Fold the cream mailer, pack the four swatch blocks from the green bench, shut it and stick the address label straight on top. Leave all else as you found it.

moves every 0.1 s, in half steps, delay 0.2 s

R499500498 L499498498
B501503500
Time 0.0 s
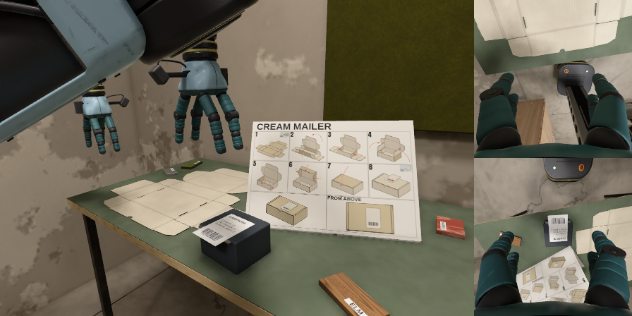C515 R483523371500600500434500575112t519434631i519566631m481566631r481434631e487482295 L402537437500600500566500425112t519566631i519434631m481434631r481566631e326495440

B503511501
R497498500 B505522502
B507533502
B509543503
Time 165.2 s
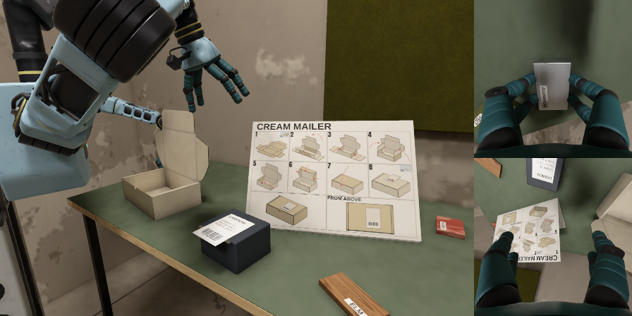C515 R486508410531593521418516554112t519434631i519566631m481566631r481434631e467483327 L420590544500600500408500460044t519529630i519469630m481470631r481530631e349508533

L499412499500508500500
L500374500500514500500
L500364497500520500500e481468494
L500362497500524500500e490462494
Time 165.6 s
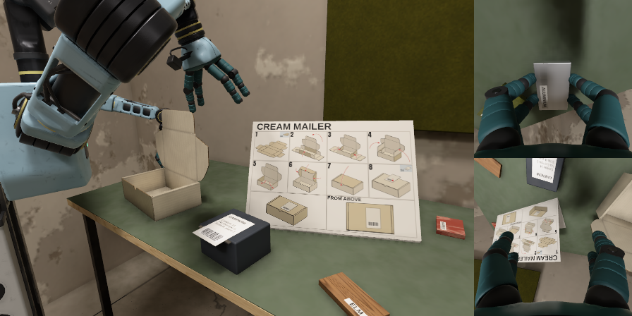C515 R486508410531593520418516554112t519434631i519566631m481566631r481434631e467483327 L420578545500600500407500464044t519529630i519469630m481470631r481530631e346506533

L500362497499526501500
L499362499499526501500
L498362496499526501500
L493362493500526500500
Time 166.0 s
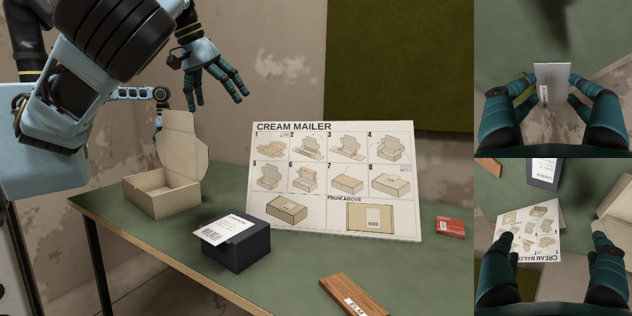C515 R486508410531593520418516554112t519434631i519566631m481566631r481434631e467483327 L420555544500600500402500478044t519529630i519469630m481470631r481530631e344500532

L484368485501526501500
L460386467500526503500
L436410448500526503500
L414440431499526501500
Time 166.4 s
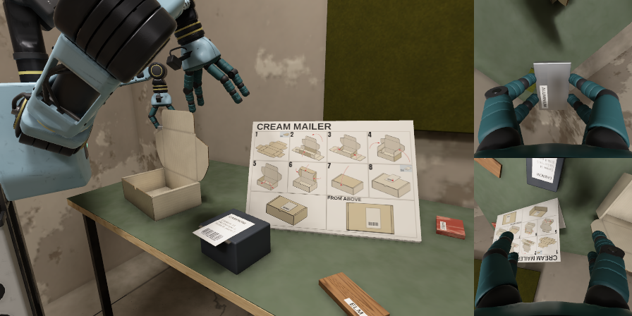C515 R486508410531593520418516554112t519434631i519566631m481566631r481434631e467483327 L418535543501600500400501491044t519529630i519469630m481470631r481530631e344497531

L399466424499526501500
L393486418499526501500
L396494421499524501500
L418496435499520501500e444536479
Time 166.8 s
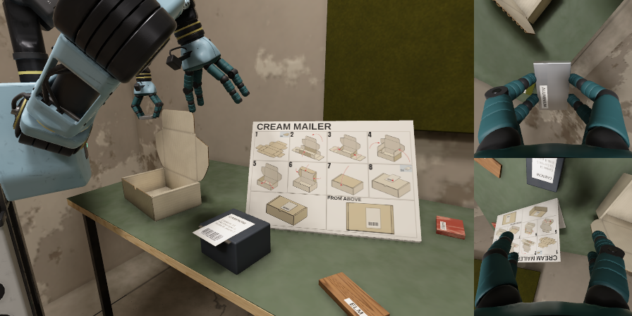C515 R486508410531593521418516554112t519434631i519566631m481566631r481434631e467483327 L402526530501600501400501509044t519529630i519469630m481470631r481530631e331501529

L445498454497514503500e464520484
L471498472e480506490
Re499498501 L486500482497504503500e490496494
L494498492499502501500e496492496
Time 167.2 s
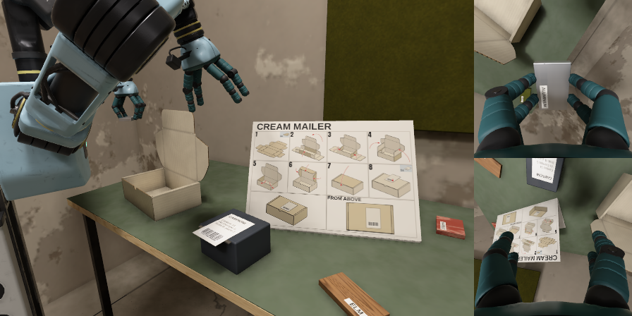C515 R486508410531593520418516554112t519434631i519566631m481566631r481434631e467483327 L390526522500600500402500518044t519529630i519469630m481470631r481530631e323506526

hold
hold
hold
hold
